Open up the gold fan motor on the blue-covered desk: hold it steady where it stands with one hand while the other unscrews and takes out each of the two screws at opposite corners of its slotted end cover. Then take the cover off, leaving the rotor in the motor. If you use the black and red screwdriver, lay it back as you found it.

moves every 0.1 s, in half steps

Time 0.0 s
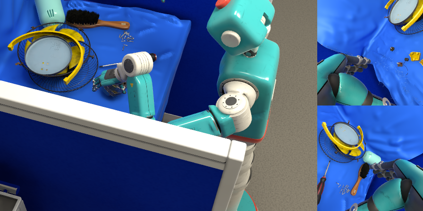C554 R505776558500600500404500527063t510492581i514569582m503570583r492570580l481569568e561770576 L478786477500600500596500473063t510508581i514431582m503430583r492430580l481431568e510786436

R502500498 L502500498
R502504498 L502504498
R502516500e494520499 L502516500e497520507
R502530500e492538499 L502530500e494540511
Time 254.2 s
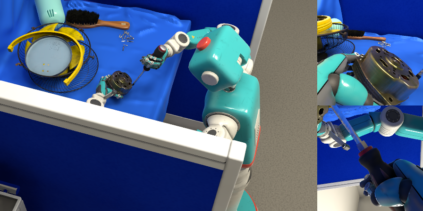C554 R500818531410463478516519403000t509535577i514530579m503525576r492531578l482530570e575839578 L478850528569554549550514414063t510512579i514425579m503425581r491427579l481433569e507839468

R502498500
hold
R500500498
R500502498502500502500
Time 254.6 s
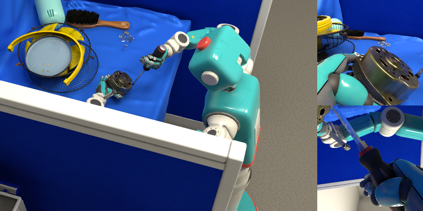C554 R500818531410463478516519403000t509535577i514530579m503525576r492531578l482530571e575839578 L478850528569554549550514414063t510512579i514425579m503425581r491427579l481433569e507839468

R500504498
R500506498502498500500 Lt498496501
R501504494508484501500
R502504489519468503500
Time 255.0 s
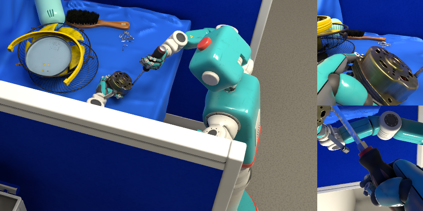C554 R500819530412463470523524406000t509535577i514530579m503525576r492531578l481530571e574840578 L478850528569554549550514414063t509512579i514425579m503424581r491426578l481433569e507839468

R506504485531444503500
R509506482541424503500
R513508482547412504500
R515510483550406506500 Lt501496501
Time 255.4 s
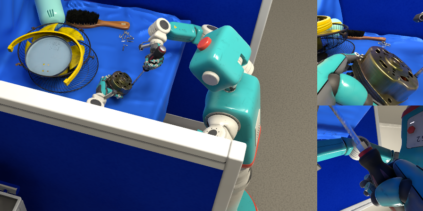C554 R503820526445478420565549442000t509535577i514530579m503525576r492531578l481530571e560838575 L478850528569554549550514414063t509512579i514425579m503424581r491426578l481433569e507839468

R518510487550408506500
R518510489543420505500
R513506492527450502500
R507500495510480500500
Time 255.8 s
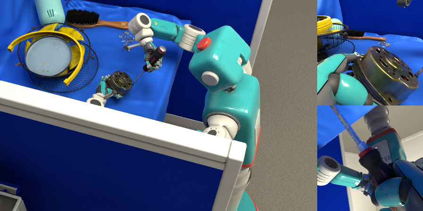C554 R506822524487500401580559490000t509535577i514530579m503525576r492531578l481530571e543831568 L478850528569554549550514414063t510511579i514425579m503424581r491426578l481433569e507839468

R506496499
R506492499496504501500
R498488500478540500500
R489486504459576497500
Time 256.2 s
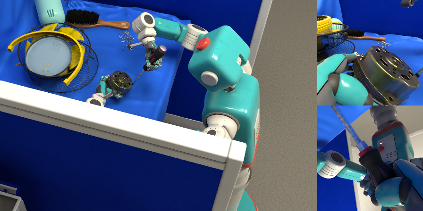C554 R505820524469490406576557469000t509535577i514530579m503525576r492531578l482530571e546833570 L478850528569554549550514414063t511512579i514425579m503425581r491427579l481433569e507839468

R486488511448596495500
R486490515446602495500
R489492518446600495500
R491494520448592495500
